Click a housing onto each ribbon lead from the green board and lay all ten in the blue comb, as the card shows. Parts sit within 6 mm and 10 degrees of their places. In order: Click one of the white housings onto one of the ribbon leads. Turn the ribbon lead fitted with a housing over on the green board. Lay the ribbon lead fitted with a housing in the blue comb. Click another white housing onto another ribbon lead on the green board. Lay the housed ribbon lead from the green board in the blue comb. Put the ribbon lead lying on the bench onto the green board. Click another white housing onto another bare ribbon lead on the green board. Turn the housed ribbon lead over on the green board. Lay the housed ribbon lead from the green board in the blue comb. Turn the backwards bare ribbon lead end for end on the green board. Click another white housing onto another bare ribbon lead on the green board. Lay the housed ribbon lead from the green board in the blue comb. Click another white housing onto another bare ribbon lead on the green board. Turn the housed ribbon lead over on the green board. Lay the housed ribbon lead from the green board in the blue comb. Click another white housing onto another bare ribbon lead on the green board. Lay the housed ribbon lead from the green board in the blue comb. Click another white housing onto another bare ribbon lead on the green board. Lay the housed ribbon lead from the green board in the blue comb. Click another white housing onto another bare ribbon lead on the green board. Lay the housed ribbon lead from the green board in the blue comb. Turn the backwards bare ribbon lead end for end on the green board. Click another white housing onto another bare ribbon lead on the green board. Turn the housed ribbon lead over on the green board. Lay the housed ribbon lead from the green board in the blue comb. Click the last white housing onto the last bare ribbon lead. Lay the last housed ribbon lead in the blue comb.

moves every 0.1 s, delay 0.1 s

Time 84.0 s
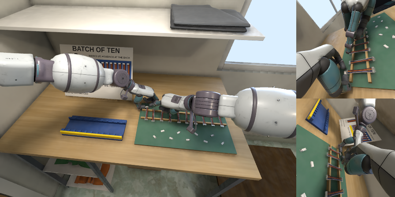C544 R523634367507590543416483551000t544596617i541636650m507549580e642562284 L493651383508600496407506465009t524463633i526421636m509446593e385544320 E500546

Lt500495500i501505500
L499501500500500500500i501505500
Lt500498500i501505500
Lt500498500i500505500
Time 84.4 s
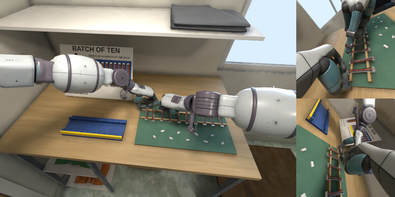C544 R523634367507590543416483551000t544596617i541636650m507549580e643562284 L493651383509600495406507465000t524458633i527428636m509446593e384545319 E500546

Lt500497500i500505500
Lt500496500i500505500
Lt500496500
Lt500496500
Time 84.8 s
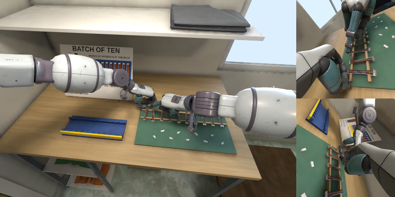C544 R523634367507590543416483551000t544596617i541636650m507549580e642562284 L493651383509600495406507465000t524454633i528434636m509446593e384545319 E500546

Lt500496500
Lt500496500
L500500501t500499499i500503499m500500499
L501498502t501496497i501506497m500500497
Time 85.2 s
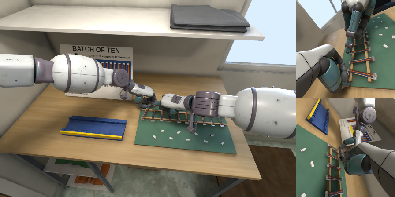C544 R523634367507590543416483551000t544596617i541636650m507549580e642562284 L493651383509600495406507465000t524451634i528434636m509446593e384545320 E500546

L502496503t501494496i502508496m500501496
L502491504m500500496
L501488503m500500496
L500491501m500500496
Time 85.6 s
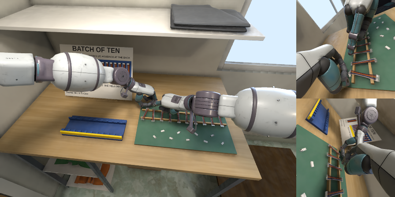C544 R523634367507590543416483551000t544596617i541636650m507549580e642562284 L494648385509600495406507465000t524451633i529436635m509446588e385543320 E500546

Lm500500496
Lt500498499i499502498m500500496
L500500501t500499499i499500499m500500496
Lt500500499m500499498
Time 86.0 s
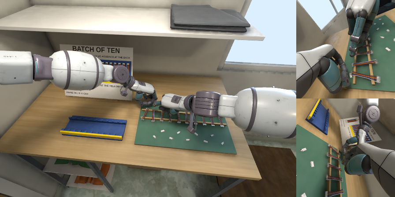C544 R523634367507590543416483551000t544596617i541636650m507549580e642562284 L494647385509600495406507465000t524451633i528435635m509446583e384543320 E500546

Lm500499501
R505499500 L501498499499502504500t500501500i501500500e508490505
R513497499500501500500 L502494499497506510500t500505500i499494500m500500505
R527493497500502500500 L502488496497512514500t500510501i498487501m499500508
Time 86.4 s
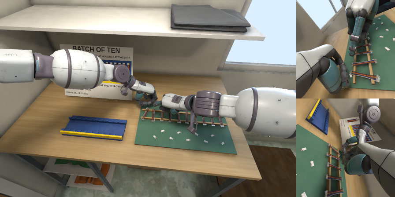C544 R525633366508590543416483552000t544596617i541636650m507549580e644561282 L494646384503600493405501469000t524453633i528433635m509445584e388540321 E500546

R542490495500503500500e523482470 L499486488499518515500t500510500i498487500m499500509e520477511
R545489495500503500500e524480468 L496487480501523511500m500500503e510483505
R535490496e518485474 L493491474502526506500t500503500m500500502e498495499
R519496497500502500500e510492484 L489501473502526499500m500500501e487512494
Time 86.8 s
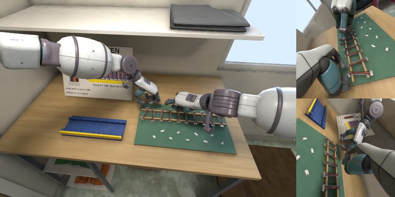C544 R541629365509590543418482554000t544596617i541636650m507549580e652555271 L491641378486599497401486498009t524463633i526421635m509446591e391534324 E500546

R507498500500501500500e504497493 L488509477501525493500
Re501499499 L490514483499520488500
L493515491497515485500
L496509498497509487500
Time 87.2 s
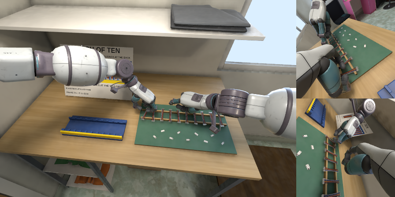C544 R543629364509590543418482555000t544596617i541636650m507549580e654554269 L489645370500600500404500526010t524463633i526420635m508446593e384546319 E500546

L499503500498504492500
L500501499
hold
hold
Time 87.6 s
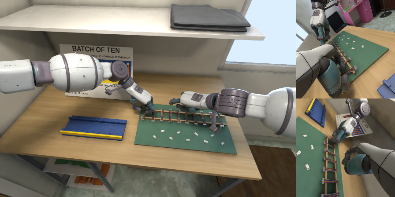C544 R543629364509590543418482555000t544596617i541636650m507549580e653554269 L489646370507600498405507530010t524463633i526420635m508446593e382552317 E500546

hold
L506506502500499500500
L512511503499498499500
L511515502
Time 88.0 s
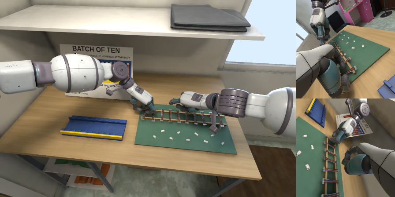C544 R543629364510590543418482555000t544596617i541636650m507549580e654554269 L491648371507600497404508528010t524463633i526420635m508446593e384554318 E500546

L505515501e507507502
L501512500
L500508500
hold
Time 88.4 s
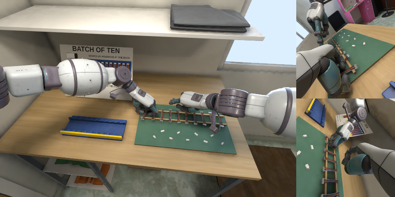C544 R543629365509590543418482555000t544596617i541636650m507549580e653554269 L492654371508600497404508528010t524463632i526420635m508446593e386557319 E500546

L500503500
Lt501500501
Li500501500
hold
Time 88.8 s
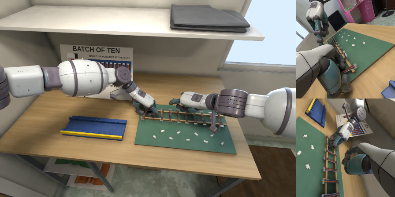C544 R543629365509590543418482555000t544596617i541636650m507549580e653554269 L492654371508600497404508528009t524463632i526420635m508446593e386557319 E500546

L500501499t500498501i500503500
L500495499t500496501i500505500
L500492499
L500493500t500497500i501505500
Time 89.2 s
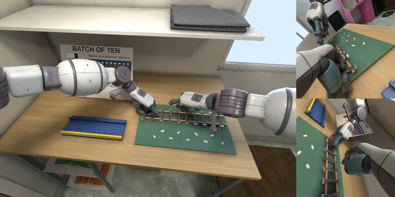C544 R543629365509590543418482555000t544596617i541636650m507549580e653554269 L492652371508600497404508528004t524460633i526425635m508446593e385556318 E500546

Lt500497500i501505500
Li501505500
L500500500t500497500i500505500
Lt500496500i500505500
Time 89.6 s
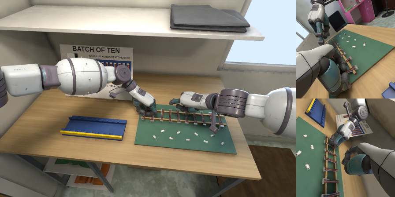C544 R543629365509590543418482555000t544596617i541636650m507549580e653554269 L492651371508600497404508528000t524457633i527430635m508446593e385555318 E500546

Lt500496500i500505500
Lt500500499i500501499
Lt500499498i500502498m500500498
Lt501498498i501502498m500501496
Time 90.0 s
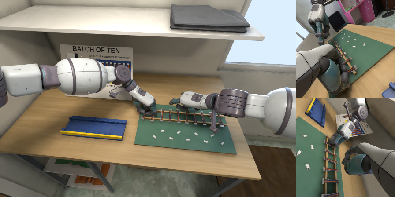C544 R543629365509590543418482555000t544596617i541636650m507549580e653554269 L492651371508600497404508528000t524455633i527433635m508446592e385555319 E500546

Lt501497499i501503499
Lm500500496
Lm500500496
Lt500497499m500500496
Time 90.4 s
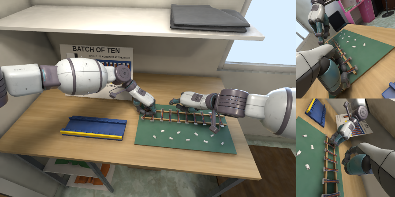C544 R543629365509590543418482555000t544596617i541636650m507549580e653554269 L492651371508600497404508528000t524455633i528433635m508446587e385555318 E500546

Li500503498m500500496
L500498500500499500500
L500494500500497500500
L501489500500493500500
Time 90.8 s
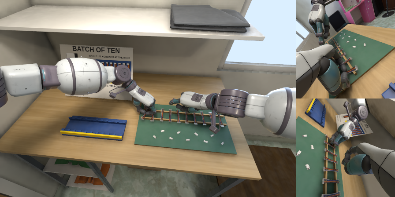C544 R543629365509590543418482555000t544596617i541636650m507549580e653554269 L492650371508600497404508526000t524455633i528433635m508446583e384555318 E500546

L502486501500485500500e489482497
L503488502500482500500e489479497
L503498501500486499500e493488498
L502507500500492499500
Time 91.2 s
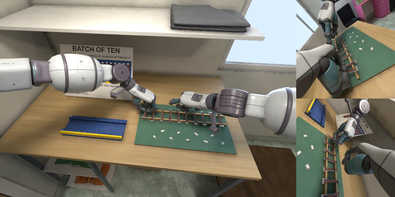C544 R543629365509590543418482555000t544596617i541636650m507549580e654554269 L493646372508600499401508506000t524455633i528433635m508446583e381548317 E500546

L500511501
L500507501t501497499m500499499
L500505500
L500503500
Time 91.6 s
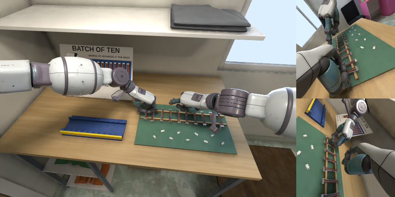C544 R543629364509590543418482555000t544596617i541636650m507549580e654554269 L493649371509600499400509503000t524455633i528433635m508445582e381549317 E500546

hold
hold
hold
Lt500498499i500502499
Lt500499500i500501500
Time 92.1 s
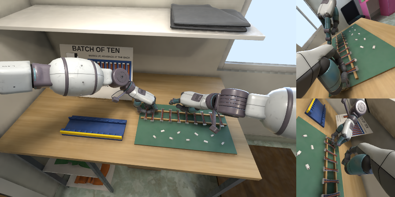C544 R543629364509590543418482555000t544596617i541636650m507549580e653554269 L493650372509600499400509503000t524455633i528433635m508445582e381550317 E500546

Lt500501500i500499500
hold
Lt500502500i500498500
Lt500502500i500498500
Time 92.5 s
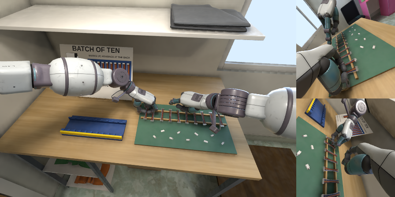C544 R543629364509590543418482555000t544596617i541636650m507549580e653554269 L493650372509600499400509503000t524456633i528432635m508445582e381550317 E500546

Lt500505500i499496500
Lt500507500i498491500m500501505
Lt500506500i498490500m500500507
Li499493500m500500507
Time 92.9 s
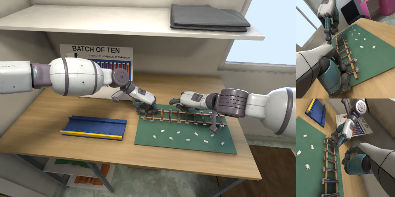C544 R543629364509590543418482555000t544596617i541636650m507549580e653554269 L493650372509600499400509503007t524462633i526424635m508446586e381550317 E500546

Lt501500500m500500505
Lm500500504
L500501499
hold
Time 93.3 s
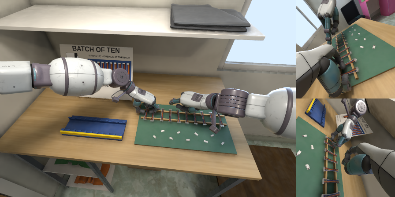C544 R543629364509590543418482555000t544596617i541636650m507549580e653554269 L493650372509600499400509503009t525463633i526421635m508446592e381550317 E500546

L500503500
L500504501
L500504500
hold
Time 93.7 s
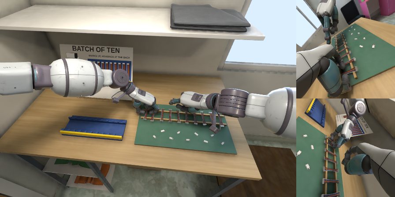C544 R543629364509590543418482555000t544596617i541636650m507549580e653554269 L493651371509600499400509503009t525462633i526421635m508446592e381551317 E500546

L500499500
L500496500
L500492500
L500488500
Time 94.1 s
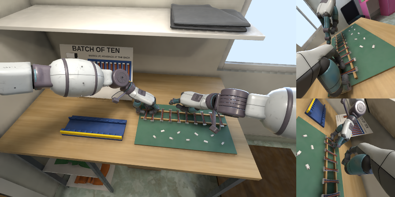C544 R543629364509590543418482555000t544596617i541636650m507549580e653554269 L493650372509600499400509503009t525462633i526421635m508446592e381550317 E500546

L500485500
L500482500e498486500
L500484500
L500490500
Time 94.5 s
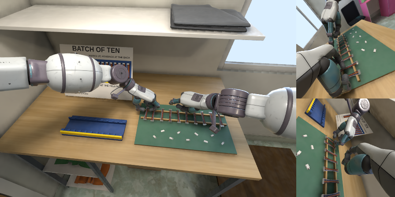C544 R543629365509590543418482555000t544596617i541636650m507549580e653554269 L494643372509600499400509503009t525462633i526421635m508446592e380545317 E500546

hold
hold
hold
L500494498500503500500
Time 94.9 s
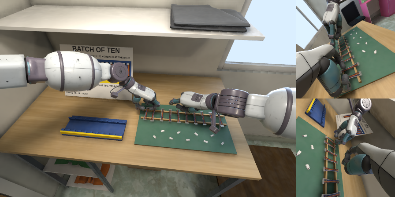C544 R543629364509590543418482555000t544596617i541636650m507549580e653554269 L493642372509600499400509503009t525462633i526421635m508446592e380545317 E500546

L501488493500507501500
L504483481501513501500
L506484468500518501500e500495500
L508488459500522500500e501497501
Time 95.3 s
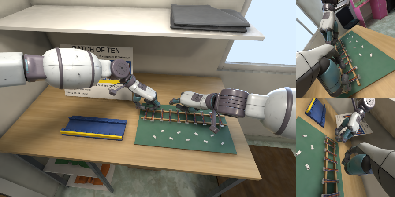C544 R543629365509590543418482555000t544596617i541636650m507549580e653554269 L495637364508600498402508520009t525462633i526421635m508446592e379544316 E500546

L509495456500523500500e503500502
L509506454500523501500e507506504
L509512456499523501500e511509506
L508522462499523501500e516514508
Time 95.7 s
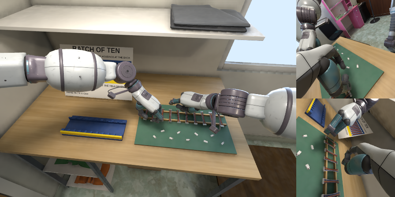C544 R543629365509590543418482555000t544596617i541636650m507549580e653554269 L498637346507600497414507550009t525462633i526421635m508446592e381545318 E500546

L506529470499521501500e519518509
L504527482499516501500e517517507
L502520492499511500500e513513505
L501509498
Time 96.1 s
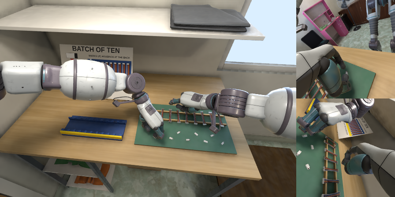C544 R543629365509590543418482555000t544596617i541636650m507549580e653554269 L500647337505600495428507569009t525462633i526421635m508446592e387552320 E500546

hold
L500500500
hold
L501501500
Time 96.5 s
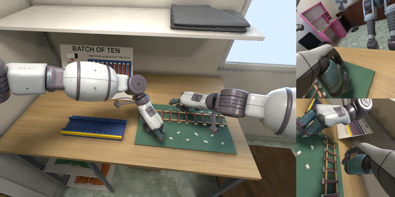C544 R543629365509590543418482555000t544596617i541636650m507549580e653554269 L500648337505600495429507570009t525462633i526421635m508446592e388552321 E500546

L506503499501500501500
L510507497
L510509496
L505509498
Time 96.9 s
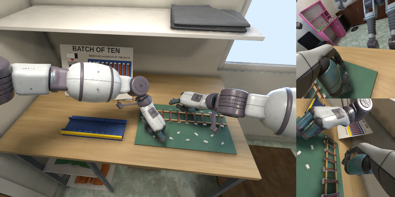C544 R543629365509590543418482555000t544596617i541636650m507549580e653554269 L503651336504600495429506570009t525462633i526421635m508446592e391553322 E500546

L501508500
L500506500
L500504500
L500501500500501500500t499500500
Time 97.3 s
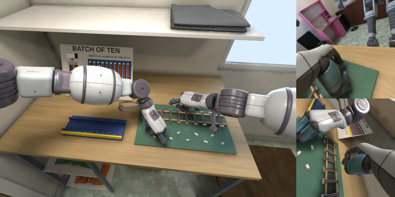C544 R543629365509590543418482555000t544596617i541636650m507549580e654554269 L503653336504600496429506570009t525462633i526421635m508446592e392555322 E500546

hold
Lt499501501
hold
L500502501
L500503501
hold
Lt499502501
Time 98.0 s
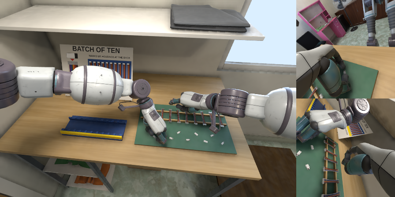C544 R543629365509590543418482555000t544596617i541636650m507549580e653554269 L503653337504600496429506570009t524462633i526421635m508446592e392555322 E500546

hold
L500503500
Lt499500501i500502500
Lt500496501i501505500
hold
Li501505500
Li500505500
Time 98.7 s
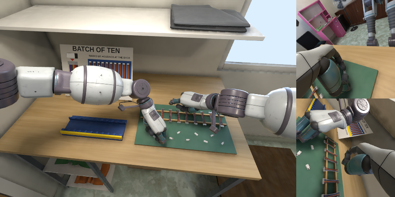C544 R543629365509590543418482555000t544596617i541636650m507549580e654554269 L503653337504600496429506570005t525460633i527425635m508446592e392555322 E500546

Li500505500
Lt500501500i500501500
Lt500498498i500502498m500500498
Lt500496498m500501496
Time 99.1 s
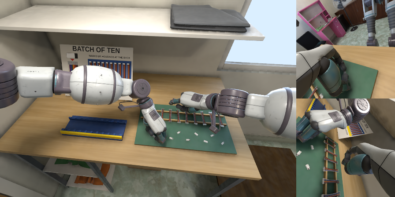C544 R543629365509590543418482555000t544596617i541636650m507549580e653554269 L503653337504600496429506570004t524461633i527428635m508446592e392555322 E500546

Li500503499
Lt500495499m500500496
Li501504499m500500496
hold
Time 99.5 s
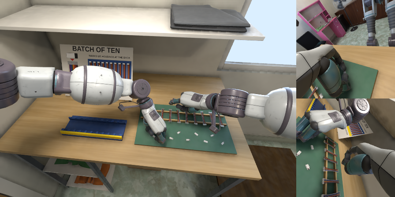C544 R543629365509590543418482555000t544596617i541636650m507549580e654554269 L503653337504600496429506570003t524461632i527428635m509446587e392555322 E500546

Lt500494498i501505498m500500496
hold
Lt501493498i501506497m500500497
Lm500499497
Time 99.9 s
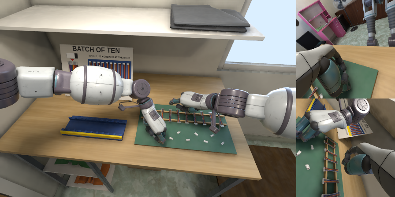C544 R543629365509590543418482555000t544596617i541636650m507549580e653554269 L503653337504600496429506570003t524460632i527428635m509446583e392555322 E500546

hold
hold
L500501500m500499498
L500498500
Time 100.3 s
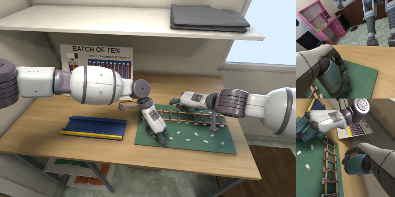C544 R543629365509590543418482555000t544596617i541636650m507549580e653554269 L503653337504600496429506570004t524460633i527428635m509445580e392555322 E500546

L500494500e499494501
L500489500500499500500e498491501
L500487502499497500500e497490500
L499486505499495500500e495493498
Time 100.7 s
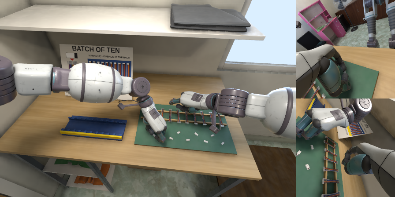C544 R543629364509590543418482555000t544596617i541636650m507549580e653554269 L503649337504600495428506569004t524460633i527428635m509444579e391552322 E500546

L496484516498491500500e493492497
L494483527498486501500
L493484536497483501500
L493489540497483501500e496495499
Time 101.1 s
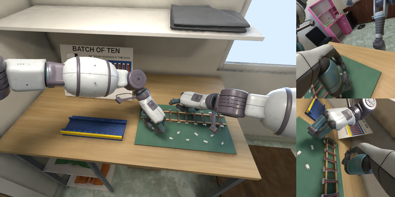C544 R543629365509590543418482555000t544596617i541636650m507549580e653554269 L501643347504600493417507555004t524460633i527428635m509444579e388549321 E500546

L492493541497483501500e498496500
L492495542498483501500e499497500
L492497542498483501500e501499500
L492499543498482501500e503500501
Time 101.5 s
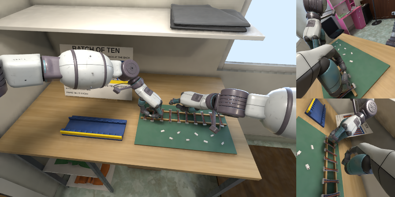C544 R543629365509590543418482555000t544596617i541636650m507549580e653554269 L498641364505599490406508533004t524460633i527428635m509444579e388548321 E500546

L492503543498482501500e504502502
R499501500 L493507542498483501500e507504503
R493501502 L494512539498483501500e509506504
R484501505 L496515534499484501500e509507503
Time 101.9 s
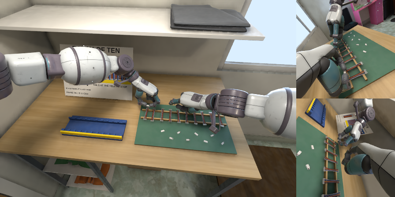C544 R542629365509590543419482555000t544596617i541636650m507549580e653554270 L495642381506599487401507509004t524460633i527428635m509444579e391550323 E500546

R468504508 L497518521499488501500
R455505511 L500515509500492500500
R449508511 L500509502
R451508510e467519538
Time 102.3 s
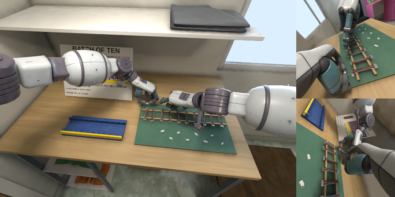C544 R526632369509590542419483555000t544596617i541636650m507549580e644561283 L494649386507599486400506496004t524460633i527428635m509444579e393553323 E500546

R462507507e474513529
R475505504 L501500499
R489503501
R497501500
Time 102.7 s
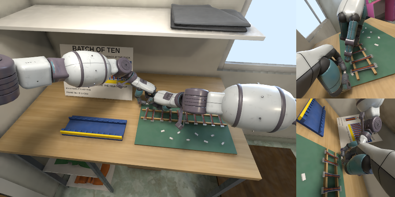C544 R515633371510590542419483555000t544596617i541636650m507549580e635565292 L495648386507599487400507496004t524460633i527428635m509444579e393553323 E500546

hold
hold
R499512496500505500500 L500502499501501501500
R497524492500509499500 L500503497502502503500
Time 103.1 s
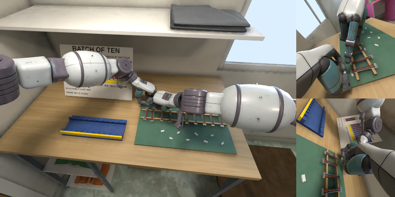C544 R515635371510590542420482557000t544596617i540636650m507549580e635566292 L494649386506599487400506497004t524460633i527428635m509444579e393553323 E500546

R497529491 L501504496503502503500
R498523494501503500500 L501503497503503503500
R500517497501501500500 L501503497503503503500
R500512498 L502502497503503503500
